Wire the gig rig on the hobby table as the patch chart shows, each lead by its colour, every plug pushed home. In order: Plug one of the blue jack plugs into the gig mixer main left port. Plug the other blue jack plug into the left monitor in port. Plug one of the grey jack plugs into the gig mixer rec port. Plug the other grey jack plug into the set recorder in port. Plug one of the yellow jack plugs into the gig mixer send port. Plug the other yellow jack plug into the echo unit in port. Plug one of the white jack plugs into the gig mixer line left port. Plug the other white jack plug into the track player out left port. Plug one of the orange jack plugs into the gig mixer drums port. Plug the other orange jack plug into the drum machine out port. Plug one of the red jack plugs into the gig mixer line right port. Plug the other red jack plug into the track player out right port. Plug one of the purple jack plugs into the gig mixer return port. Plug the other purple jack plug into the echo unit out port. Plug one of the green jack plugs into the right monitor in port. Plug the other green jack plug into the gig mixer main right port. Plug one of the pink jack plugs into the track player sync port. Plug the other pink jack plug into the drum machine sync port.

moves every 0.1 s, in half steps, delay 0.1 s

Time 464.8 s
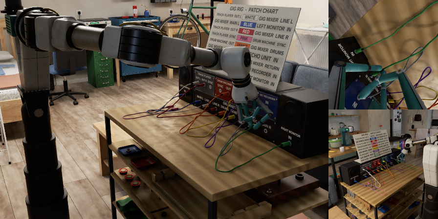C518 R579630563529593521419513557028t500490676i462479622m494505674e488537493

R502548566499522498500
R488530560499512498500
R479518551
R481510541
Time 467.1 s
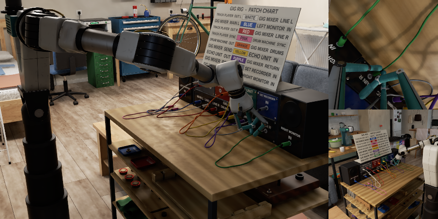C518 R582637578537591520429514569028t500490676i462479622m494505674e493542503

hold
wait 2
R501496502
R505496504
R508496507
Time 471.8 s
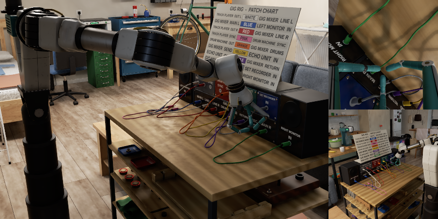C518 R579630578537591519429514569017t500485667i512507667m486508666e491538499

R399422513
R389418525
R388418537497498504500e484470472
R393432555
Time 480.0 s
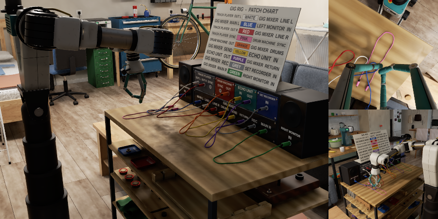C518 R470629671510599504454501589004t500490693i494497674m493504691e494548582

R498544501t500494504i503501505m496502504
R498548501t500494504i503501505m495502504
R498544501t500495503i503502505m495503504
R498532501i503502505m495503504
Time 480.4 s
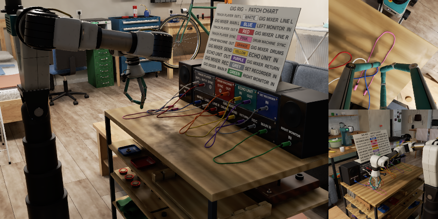C518 R470635671510599504454501589010t500482698i498499680m488507696e493552582

R498522501i503502505m496503503
R496512502i504502504
Ri504502504
Ri504502504
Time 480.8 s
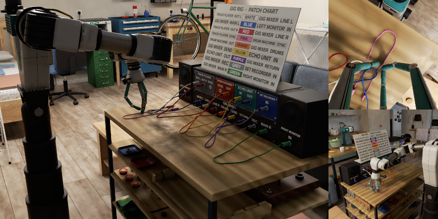C518 R470639671510599504454501589016t500480699i503502687m483510699e493553582

R497502499i504502504
Rt500499501i504502504
Ri504502504
Ri494497502m508495501
Rt500508501i494497502m515491495
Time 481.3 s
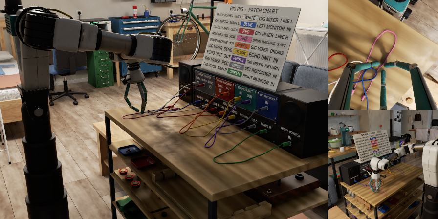C518 R470639671510599504454501589014t500481700i505503693m487508700e493553582

Rt500512498i492496500m515491494
Rt500511498i491495499m513492494
Rt500506498m510494496
R496500502t500504499i492497498
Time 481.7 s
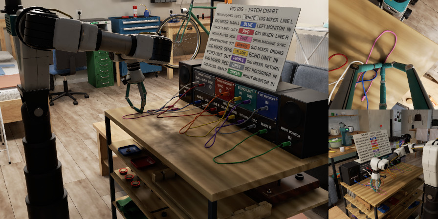C518 R470639671510599504454501589000t500490698i503499695m494501697e493553582

hold
Rt500504499
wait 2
R490500498
R484498495
R471498488
R459496481e504498494
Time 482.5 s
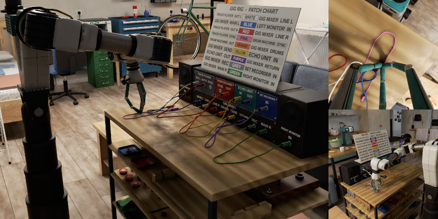C518 R467639670510599504454501589000t500491699i503499695m494501697e493554582

R450496476
R443496475
R441498476
R440500475
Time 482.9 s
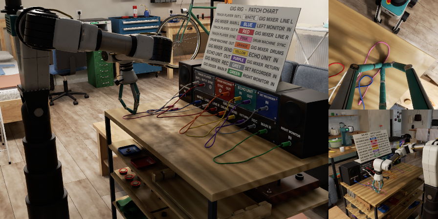C518 R460639666510599504454501589000t500491699i503499695m494501697e493554582

R440500475
R441498476
R442498483500506500500
R444498491500516500500
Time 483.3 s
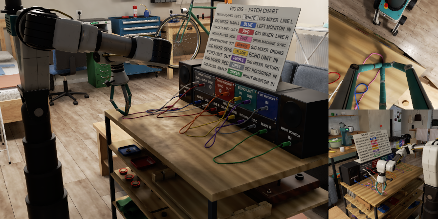C518 R451639662510599504455501589000t500491699i503499695m494501697e492556582

R445500503500526500500
R447498516500534500500
R451498527500538500500
R456498538498540501500e469514549
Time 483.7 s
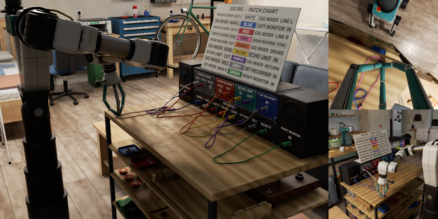C518 R442639664511599503470500595000t500491699i503499695m494501697e488559588

R462500544498538501500e466510553
R464500552500536500500
R466498556500532500500
R466498558500532500500
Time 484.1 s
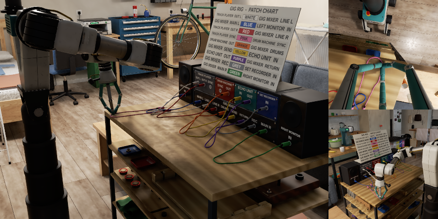C518 R437639671510599500490501600000t500491699i503499695m494501697e482561597

R468498557500530500500
R471500553502530499500
R475500544502524499500
R481498534502518499500
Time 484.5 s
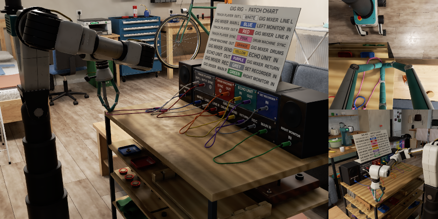C518 R432639680510599498507501600000t500491699i503499695m494500697e476563605

R488498520
hold
hold
hold
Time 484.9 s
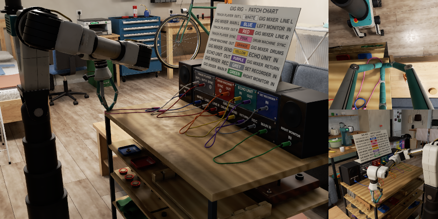C518 R431639682510599498511501599000t500491699i503499695m494501697e474563606

Rt500493501i513510505m489509503
Rt500491501
Rt500491501i512509504m489508503
Rt500495500i507505501
Ri510506501
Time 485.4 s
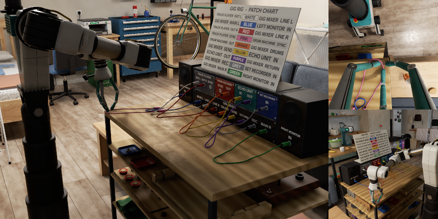C518 R431639682510599498511500599021t500481700i513508699m485508699e474563606

Ri512507502
Ri512507502
R498502501i510505503
Ri506503503m499501500
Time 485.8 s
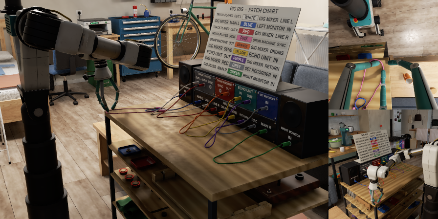C518 R431639682510599499511500599033t500480699i525515701m483509700e474563606

Ri496497501
Ri491495498
Ri492496498
Ri493496497
